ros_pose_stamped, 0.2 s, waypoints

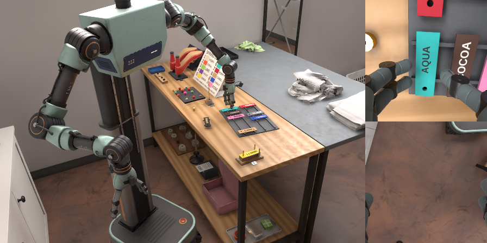R 346 -384 146, 0 0 -100, 0 100 0, 126, tips 0 -75 146, 12 74 147, -12 74 147. L 194 586 48, 0 0 -100, 79 -61 0, 33, tips 0 26 145, 12 -25 147, -12 -24 146. Base. Camera 1056 -907 976, -55 66 -51, 79 60 -7
right_pose: {position: {x: 0.3465, y: -0.3841, z: 0.1463}, orientation: {x: 0.000, y: -1.000, z: 0.000, w: 0.001}}
right_gripper: {position: 0.1261}
right_thumb: {thumb_x: 0.0000, thumb_y: -0.0749, thumb_z: 0.1456}
right_index: {index_x: 0.0115, index_y: 0.0737, index_z: 0.1467}
right_middle: {middle_x: -0.0115, middle_y: 0.0737, middle_z: 0.1467}
left_pose: {position: {x: 0.1944, y: 0.5862, z: 0.0481}, orientation: {x: -0.898, y: -0.441, z: 0.000, w: 0.000}}
left_gripper: {position: 0.0333}
left_thumb: {thumb_x: 0.0000, thumb_y: 0.0257, thumb_z: 0.1453}
left_index: {index_x: 0.0115, index_y: -0.0247, index_z: 0.1466}
left_middle: {middle_x: -0.0115, middle_y: -0.0245, middle_z: 0.1465}
base: {forward: 0.0000, left: 0.0000, turn_left: 0.000}

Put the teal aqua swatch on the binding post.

right_index: {index_x: 0.0115, index_y: 0.0736, index_z: 0.1468}
right_middle: {middle_x: -0.0115, middle_y: 0.0736, middle_z: 0.1468}
left_pose: {position: {x: 0.1941, y: 0.5868, z: 0.0342}, orientation: {x: -0.898, y: -0.441, z: 0.000, w: 0.000}}
left_gripper: {position: 0.0337}
left_thumb: {thumb_x: 0.0000, thumb_y: 0.0260, thumb_z: 0.1454}
left_index: {index_x: 0.0115, index_y: -0.0251, index_z: 0.1468}
left_middle: {middle_x: -0.0115, middle_y: -0.0249, middle_z: 0.1466}
